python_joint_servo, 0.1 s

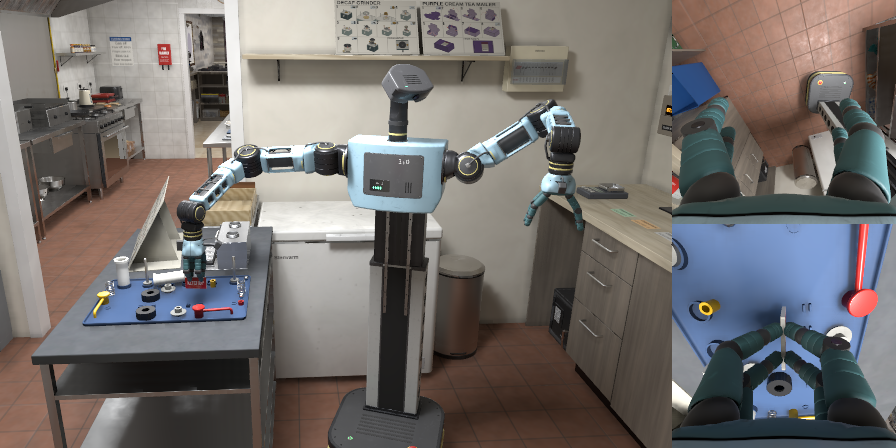R joints 77 86 -100 76 94 -68 -25, 391 -586 92, 0 -1 -100, 97 26 0, 0, tips 19 -8 129, 19 6 130, -19 6 130, -19 -8 130. L joints 20 129 -21 106 -54 84 -90, 345 478 367, 0 0 -100, 0 -100 0, 112, tips 19 66 131, 19 -66 131, -19 -66 131, -19 66 131. Torso joints 832. Base. Camera 1867 302 820, -91 -26 -31, -27 96 1
right.servo_j([1.353, 1.494, -1.746, 1.331, 1.646, -1.183, -0.433])
right.gripper.move(0.000)
right.move_thumb(0.019, -0.008, 0.129)
right.move_index(0.019, 0.006, 0.130)
right.move_middle(-0.019, 0.006, 0.130)
right.move_ring(-0.019, -0.008, 0.130)
left.servo_j([0.349, 2.248, -0.363, 1.848, -0.944, 1.468, -1.571])
left.gripper.move(0.112)
left.move_thumb(0.019, 0.066, 0.131)
left.move_index(0.019, -0.066, 0.131)
left.move_middle(-0.019, -0.066, 0.131)
left.move_ring(-0.019, 0.066, 0.131)
torso.move(0.832)
base.move(0.000, 0.000, 0.000)

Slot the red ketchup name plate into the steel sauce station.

right.servo_j([1.360, 1.698, -1.713, 1.484, 1.623, -1.241, -0.276])
right.move_thumb(0.019, 0.018, 0.113)
right.move_index(0.019, -0.032, 0.098)
right.move_middle(-0.019, -0.032, 0.098)
right.move_ring(-0.019, 0.030, 0.099)
left.servo_j([0.344, 2.246, -0.359, 1.846, -0.945, 1.467, -1.570])
